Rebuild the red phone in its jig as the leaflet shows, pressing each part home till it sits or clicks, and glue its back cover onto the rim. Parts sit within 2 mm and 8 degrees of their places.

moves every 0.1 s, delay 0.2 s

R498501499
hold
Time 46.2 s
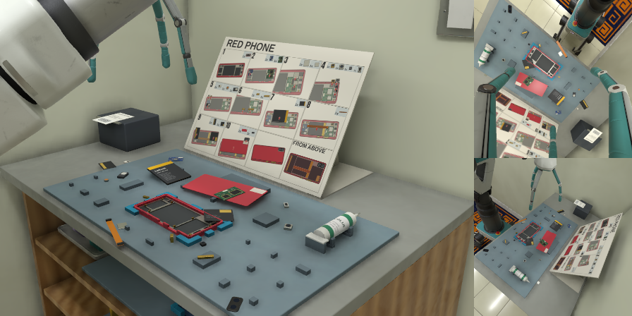C520 R466539455500600500421500562175t500404700i583548700m417548700e506479373

R498500500
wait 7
R498499499t500506500i495497500m505497500
Rt500512500i490494500m510494500
Rt500512500i490494500m510494500
R498499500t500511500i491495500m509495500
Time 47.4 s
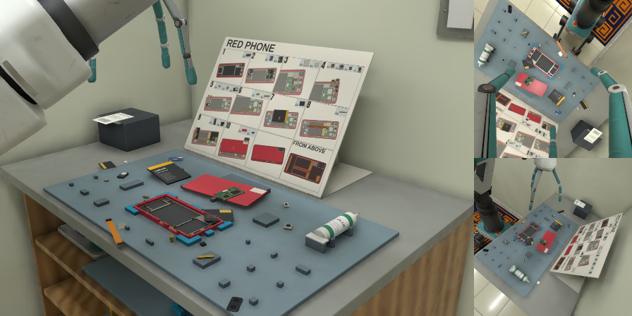C520 R466539456500600500421500562175t500406700i582547700m418547700e506479373

Rt500511500i490495500m510495500
Rt500511500i491495500m509495500
Rt500511500i491495500m509495500
Rt500511500i491494500m509494500
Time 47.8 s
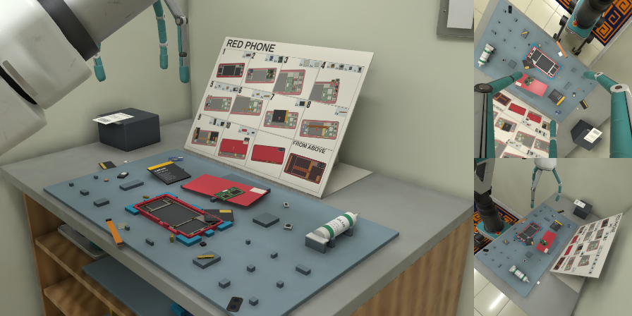C520 R466538455500600500421500562143t500423700i568539700m432539700e506479373

Rt500511500i491494500m509494500
Rt500511500i490494500m510494500
R497501499t500511500i490495500m510495500
Rt500511500i490495500m510495500
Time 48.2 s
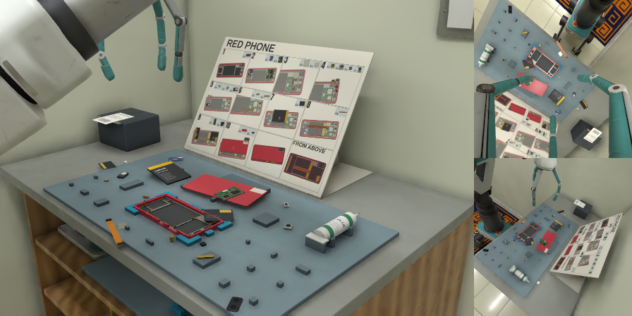C520 R466538456500600500421500562114t500438700i555532700m445532700e506479373

Rt500512500i490494500m510494500
Rt500512491i490494497m510494497
Rt500512479i490494486m510494486
Rt500512470i490494475m510494475
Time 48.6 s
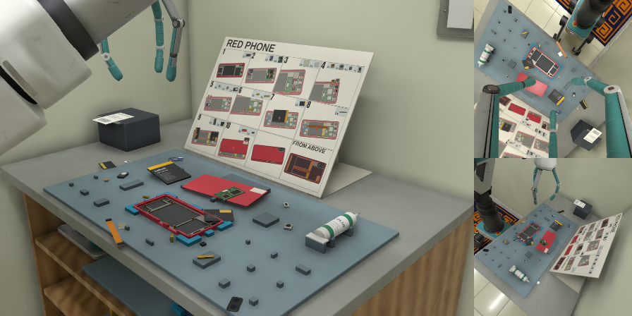C520 R466538455500600500421500562084t500453700i543525700m457525700e506479373

Rt500511479i490494473m510494473
R497500500t500505490i491495483m509495483
R497497499t500503498i498499493m502499493e503508507
R497492499t500503500i498499499m502499499e504510509
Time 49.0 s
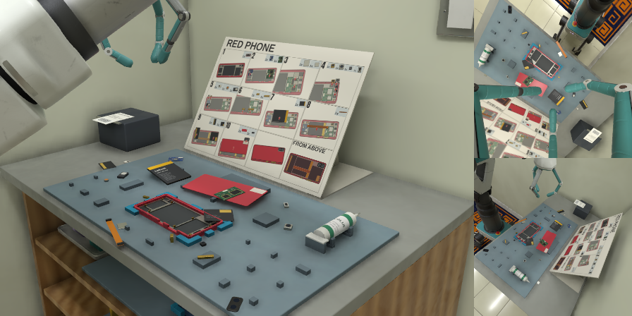C520 R466538455500600500421500562048t500471669i527515674m473515674e506479373

R497487499t500503499i497498499m503498499e504509510
R497482499501500499500t500507497i490494496m510494496e503505509
R497477499t500502499i498499499m502499499e501500509
R497472499t500498501i502502501m498502501e499495508
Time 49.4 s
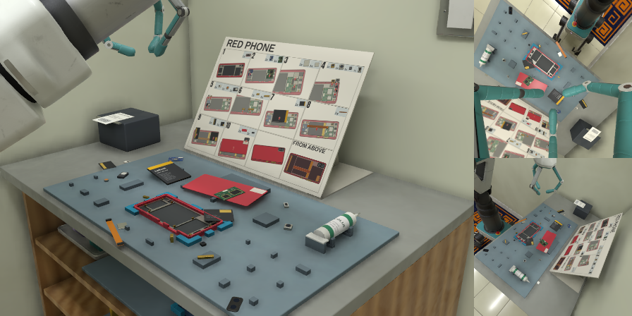C520 R466536455500600500421500562037t500475667i522513667m478513667e506480374

R497469499e497492508
R498471500e496490508
R498470500i501500501m499500501e496489507
R498472499e496487506
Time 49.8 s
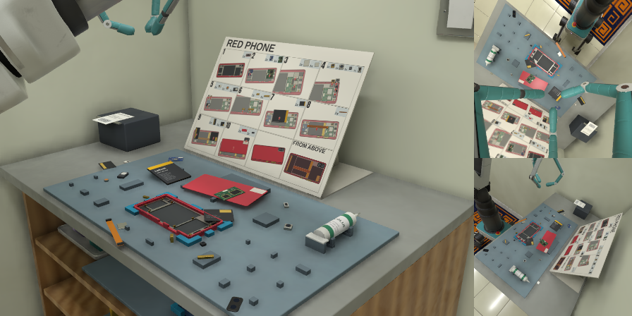C520 R465527455501600501421500562035t500476667i520512667m480512667e506477375

R498471499e496485505
R498473500e496485505
R499472500e495483506
R499472500e496484506
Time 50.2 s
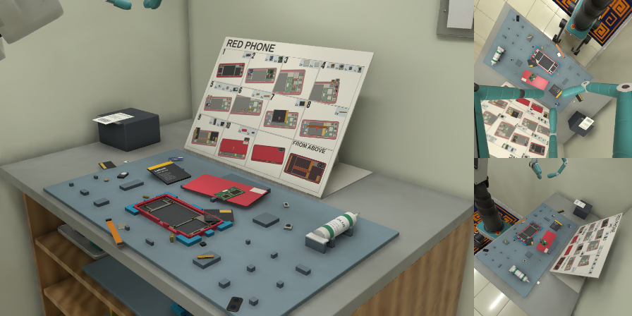C520 R465517455501600501421500562036t500475667i521512668m479512668e504471375

R498472500e496483506
R498472500e496483506
R498472500500500500500e496483506
R498473500e496484506
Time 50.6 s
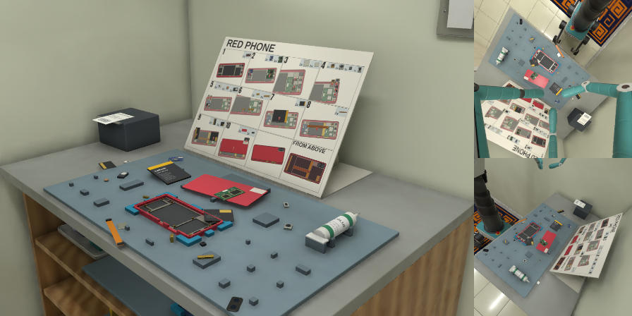C520 R465508455501600501421500562036t500475667i521512668m479512668e503464375

R498476500e497486506
R498477500e497486506
R498477500e497486507
R498476500e497486507
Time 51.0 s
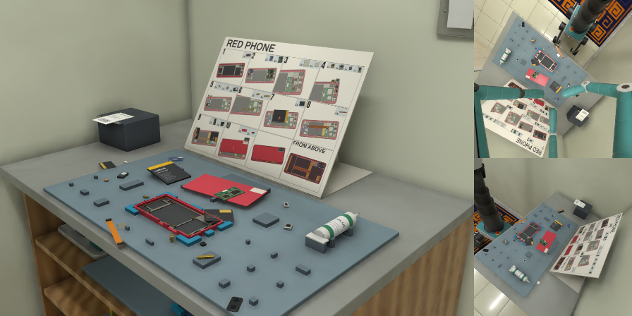C520 R465498455500600500421500562036t500475667i521512668m479512668e502457376

R498477500e498487507
R498476500e498486507
R498476500e498485507
R498475500e498485507
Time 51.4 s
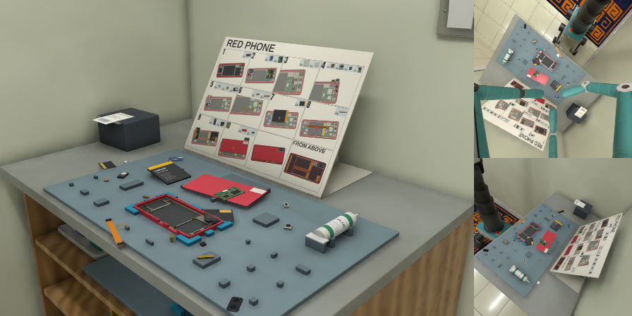C520 R466491455500600500421500562036t500475667i521512668m479512668e501451376

R498476500499500500500e498485508
R498474500e498484508
R498473500e498483508
R497472500e498484508
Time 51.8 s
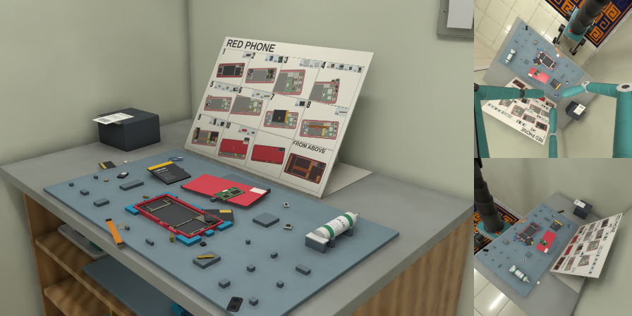C520 R466482455500600500421500562036t500475667i521512668m479512668e501444377

R497474499e499485508
R498475499e499486508
R498476500e500487508
R498478500e500488508
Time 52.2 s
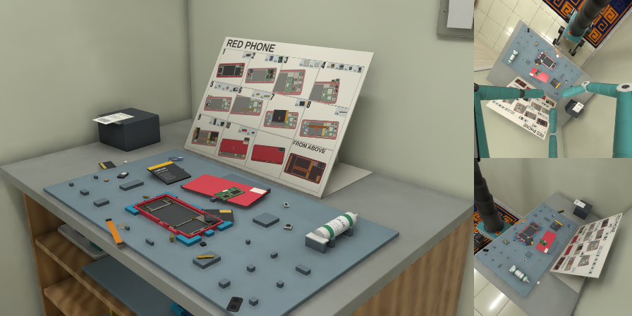C520 R466473455500600500421500562036t500475667i521512668m479512668e500437378

R497483500e500491507
R497488500e499493506
Re499499505
R498497499
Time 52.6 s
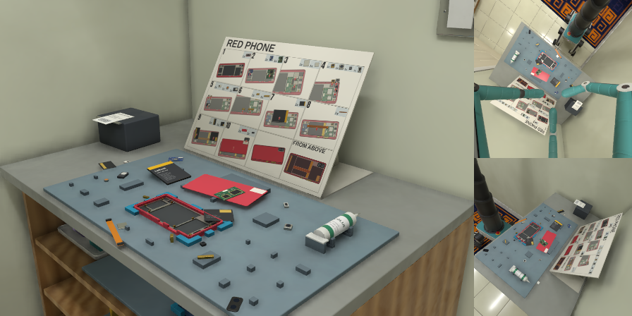C520 R466466455500600500421500562036t500475667i521512668m479512668e501431379

hold
hold
hold
hold
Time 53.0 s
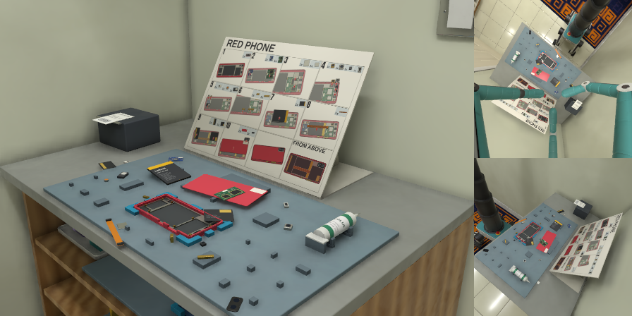C520 R466464455500600499421501562036t500475667i521512668m479512668e501430379

B506504500
B518513500
B531522500
B539528500
B539528501
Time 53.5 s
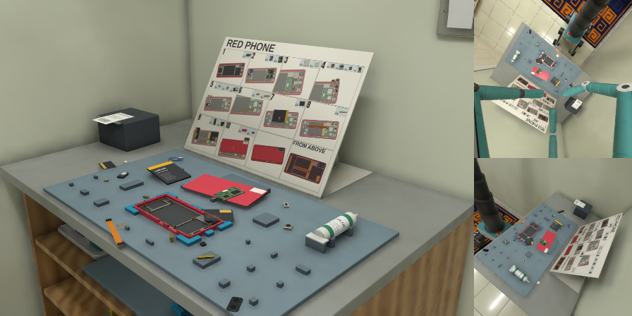C520 R467464457500600500421500562036t500475667i521512668m479512668e501430383

B532523501
B519512500
hold
hold
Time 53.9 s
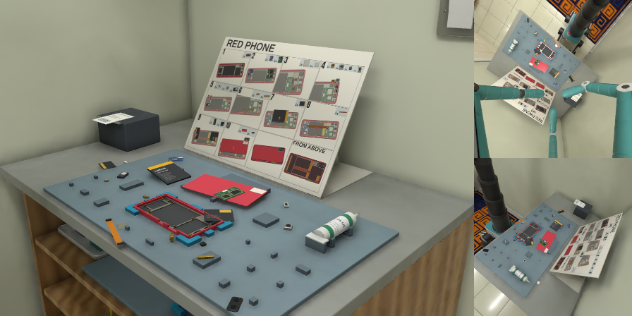C520 R466465479500600499421501561036t500475667i521512668m479512668e501430403

hold
hold
hold
hold
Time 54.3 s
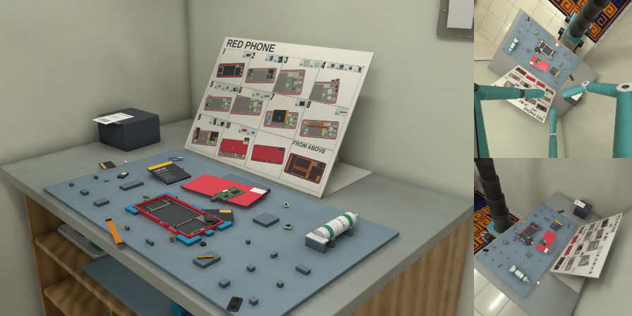C520 R468464478500600500421500562036t500475667i521512668m479512668e503430403

hold
hold
hold
hold
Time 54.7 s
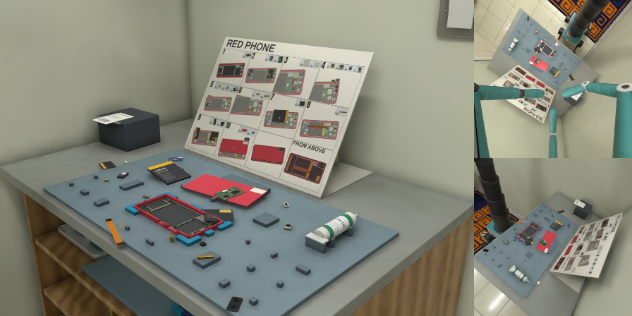C520 R467464479500600499421501562036t500475667i521512668m479512668e502430404

hold
hold
R498502499
R499508496e504502494
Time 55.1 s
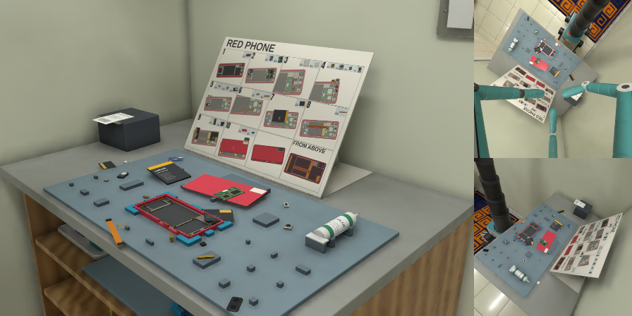C520 R467464479500600500421501562036t500475667i521512668m479512668e502430404

R501518493e508499486
R504534487e513496474
R506549482e517497466
R508561477e520509464
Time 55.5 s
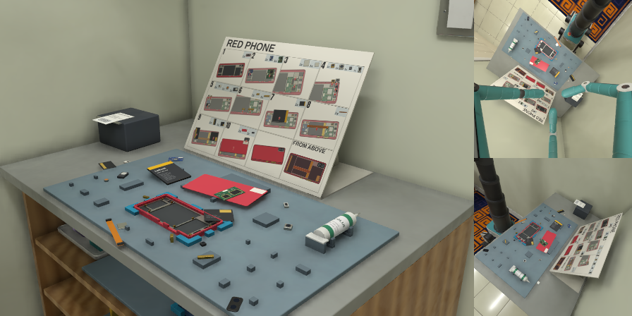C520 R468467478500600499421501562036t500475667i521512668m479512668e503430402

R508567475e521523467
R509570474
R509571474
R509570474
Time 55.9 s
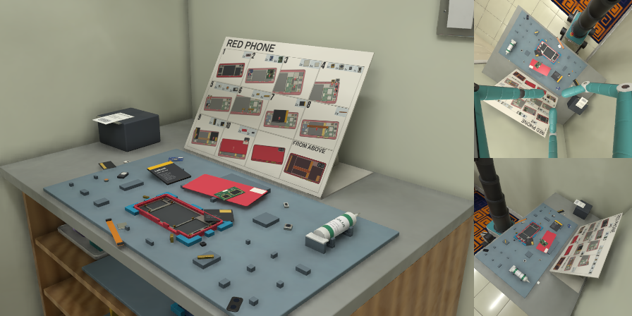C520 R471487471501600500421501562036t500475667i521512668m479512668e509430391

R508570474
R508570475e512538473
R508571475
R508571474
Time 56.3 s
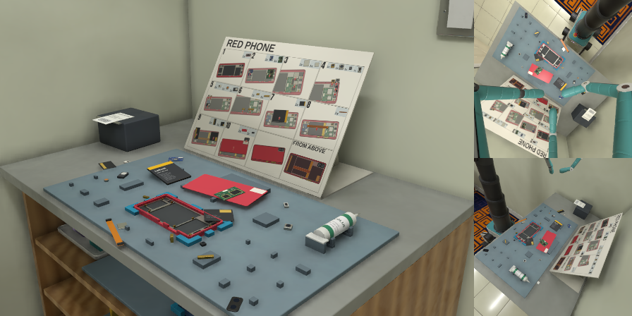C520 R475510462500600499421501562036t500475667i521512668m479512668e515443382

R508570474e506543472
R508568475
R508564476501500500500
R506556479
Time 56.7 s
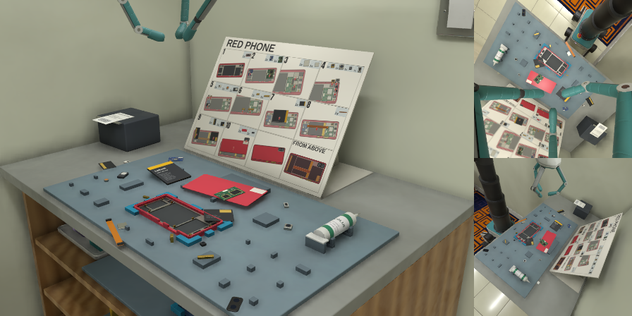C520 R478534454500600499421501562036t500475667i521512668m479512668e518455373

R505545483
R503533488
R502523492
R500514495
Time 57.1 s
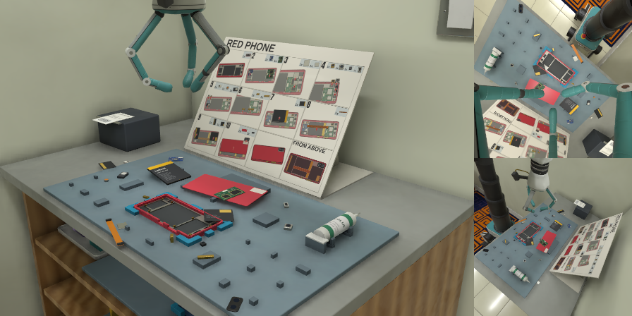C520 R481552447500600500421500562036t500475667i521512668m479512668e518466365

hold
hold
hold
hold
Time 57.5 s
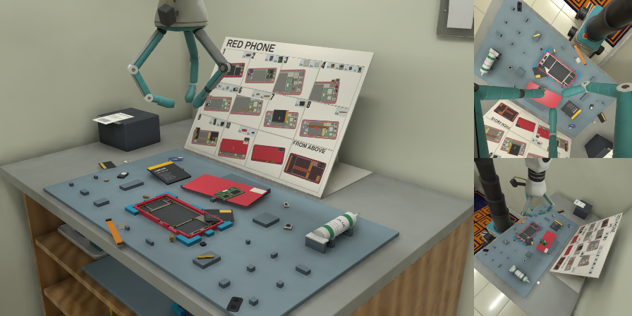C520 R482556446500600500421500562036t500475667i521512668m479512668e518469362

hold
hold
R499500500
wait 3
R499503499500505500500t500497501i503502500m497502500
R500506498500511500500t500491508i508504507m492504507
R502511496500520500500i507504507m493504507
R504515494500528500500t500496505
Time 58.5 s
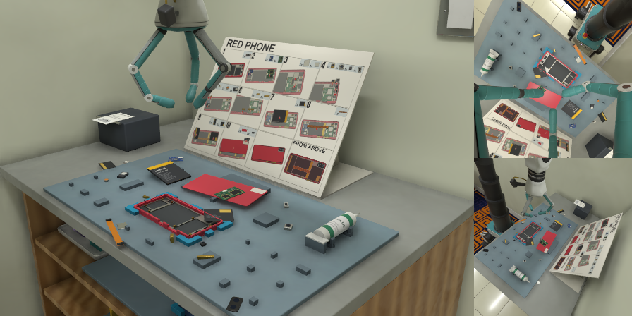C520 R482557446500600500423500564040t500473668i523513668m477513668e518469362

R506518493500534500500e499509493
R506520493500537499500e499509493
R506520493500539499500
R505521493501539499500
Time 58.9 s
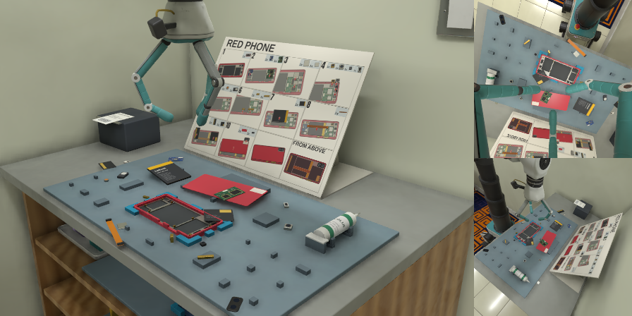C520 R484561444500600500447500585054t500467675i529517675m471517675e518472360

R506521492501539500500
R507521492501539500500
R507520492501539500500
R506520493501539500500
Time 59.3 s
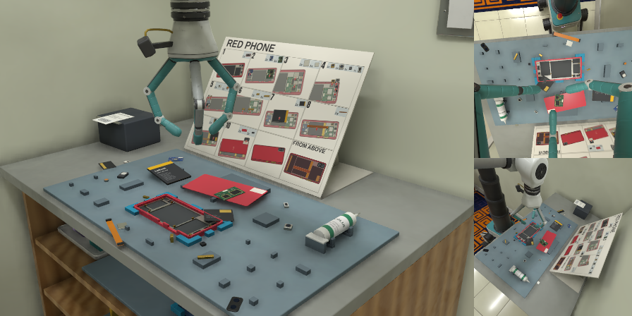C520 R486568442500600500489500599054t500467675i529517675m471517675e517476357

R505521493501539500500e497511494
R506521492501539500500e497510494
R507521492501539500500e497510494
R506521492501539500500e497510493
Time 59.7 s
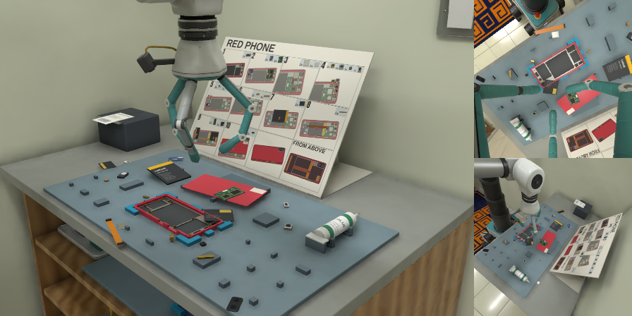C520 R489575439500600501533499594054t500467675i529517675m471517675e516480354

R506520493501539500500e496512494
R506520493500539500500e496512494
R507520493501539500500e495514494
R506521492501539500500e496512494
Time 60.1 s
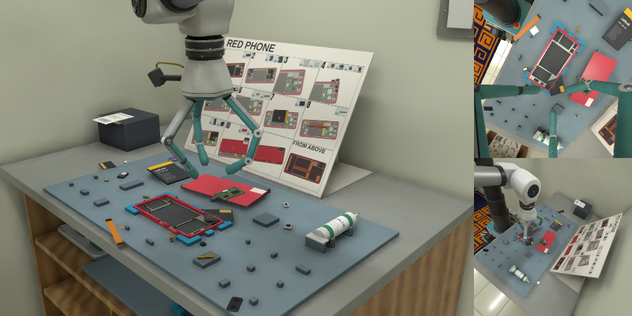C520 R492582437501600501571499570054t500467675i529517675m471517675e515483351

R506521492501539500500
R506520492501539500500
R506520493501538500500
R506520493501537500500
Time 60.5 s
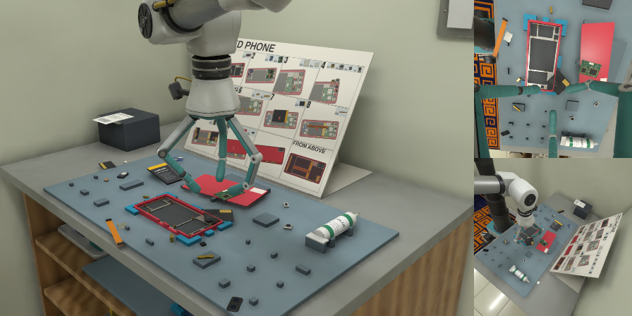C520 R494588435501600501595499532054t500467675i529517675m471517675e514487348

R505517494501532499500
R504514495501527500500
R503511496500520500500
R502508497500514500500
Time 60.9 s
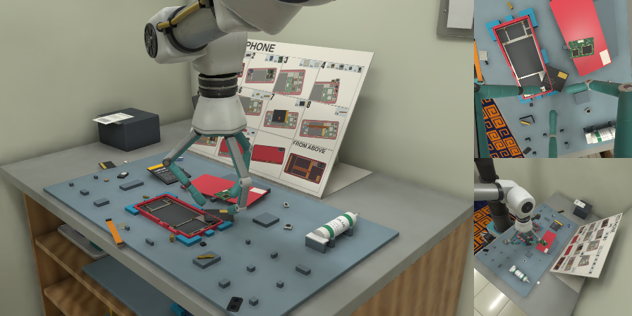C520 R497594432501600502600499492054t500467675i529517675m471517675e512491346

R500505498500508500500
hold
hold
hold
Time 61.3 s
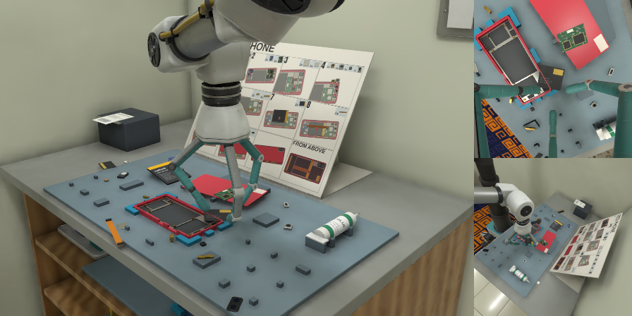C520 R498597432501600501597499476054t500467675i529517675m471517675e511493345

hold
R498500500500500499500
hold
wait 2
R499501499
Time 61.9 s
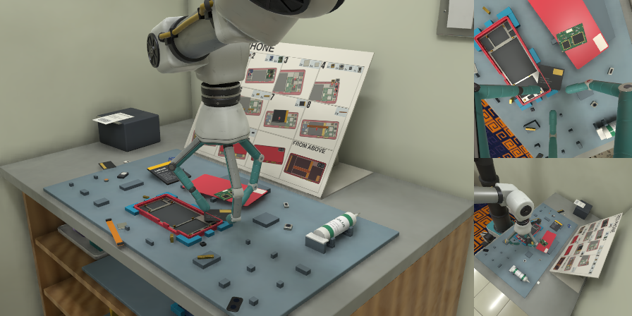C520 R498597432502600502597499475054t500467675i529517675m471517675e511493344

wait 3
R499505499
R499509499
R499511499
R498510499e500501505
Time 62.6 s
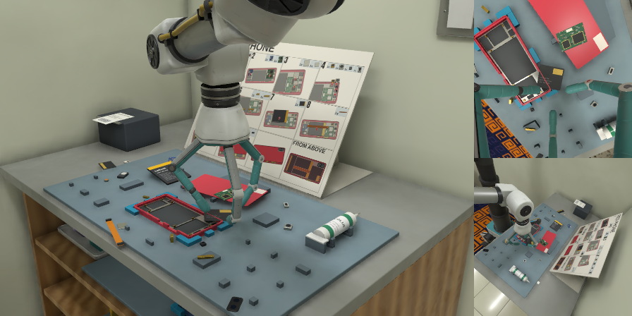C520 R498598431502600502597498475054t500467675i529517675m471517675e511494344

R498507499
R498506500
R499505500
R498506500
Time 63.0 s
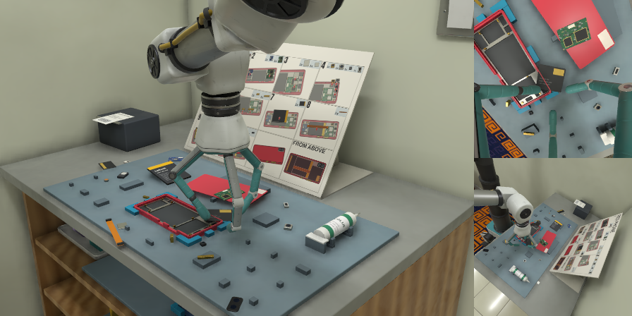C520 R498601431502600502597498475054t500467675i529517675m471517675e511494345

R499506499
R499508499
R499509499t500498501
R500510498t500497502
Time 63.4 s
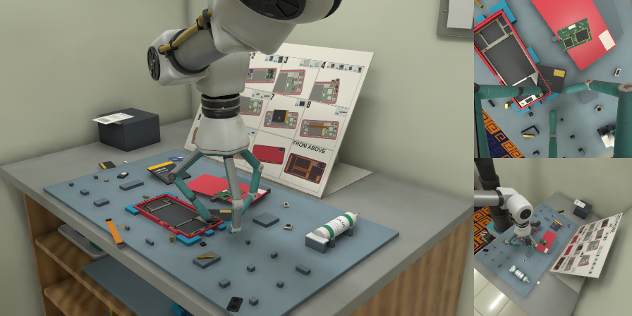C520 R498601432502600502597499475052t500469673i529517675m471517675e511495345

R500510498
R500511498t500496504
Rt500496505
Rt500495505
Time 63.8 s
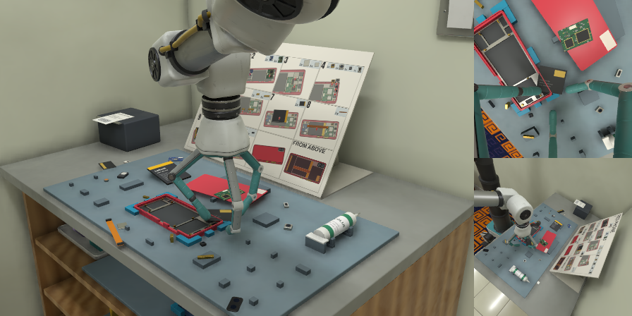C520 R498602432501600502597500475052t500469672i529517675m471517675e511495345

Rt500495506
Rt500494506
R501511497499501498500t500494506
Rt500493506
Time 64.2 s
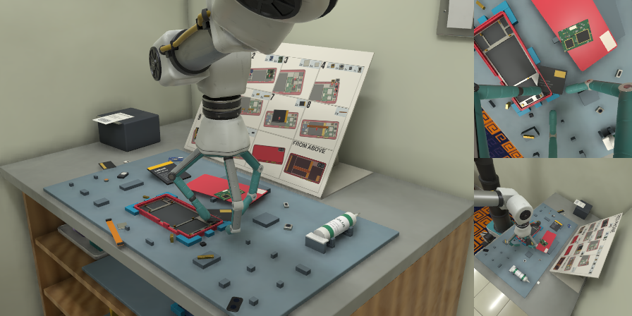C520 R497602432500600503597500476052t500469673i529517675m471517675e511495345

hold
Rt500494506
hold
hold
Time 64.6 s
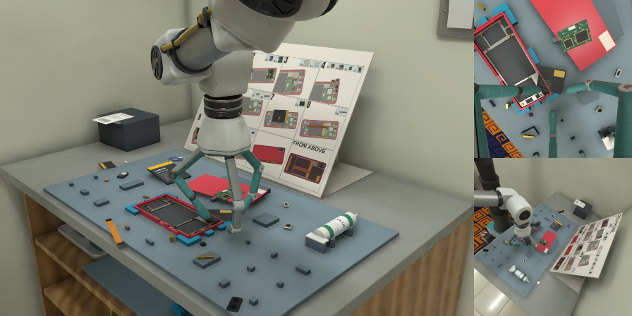C520 R498601432500600503597501475054t500467674i529517675m471517675e511494345

hold
hold
R500513498
Rt500496504
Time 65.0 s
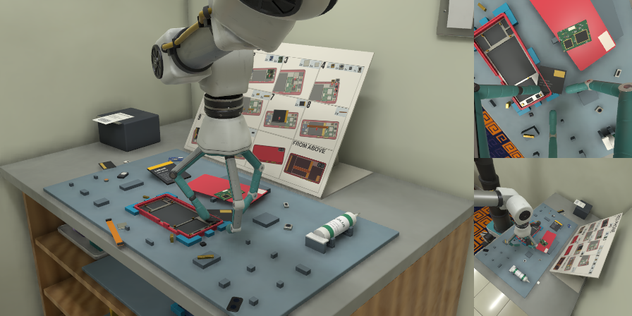C520 R497601432499600503597502475054t500467675i529517675m471517675e511494345

R501513499
R502513499
hold
R503513500t500497504
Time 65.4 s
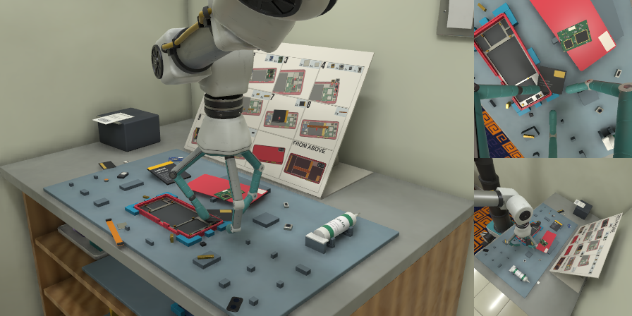C520 R497601432499600503597502475054t500466675i529517675m471517675e511494345

hold
R503513500t500498504
R503513501
Rt500499504
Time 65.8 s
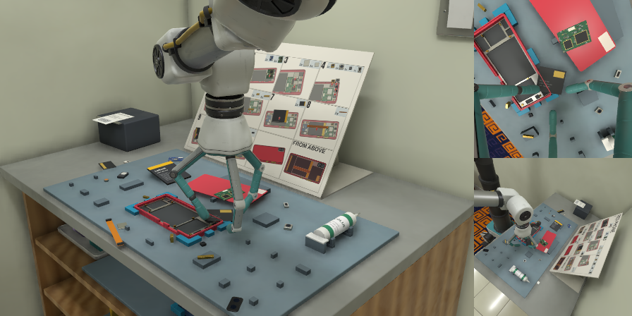C520 R498601432499600503597502476055t500465675i529517675m471517675e511494345

R503513500
hold
Rt500499504
R503513499
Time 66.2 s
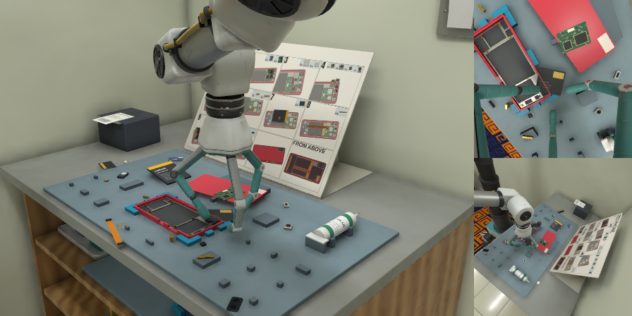C520 R498601433499600503597502476054t500466675i529517675m471517675e511494346

hold
hold
hold
Rt500499504
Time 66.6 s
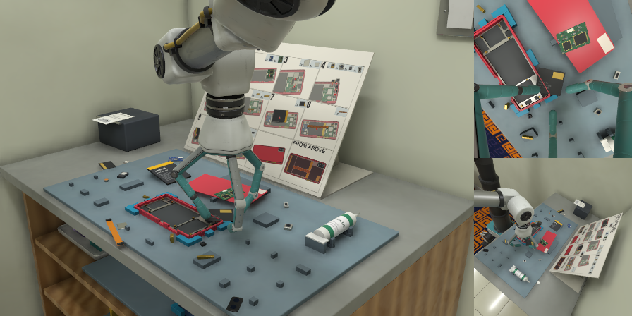C520 R498601433499600503597502476054t500467675i529517675m471517675e511495346

hold
hold
hold
hold
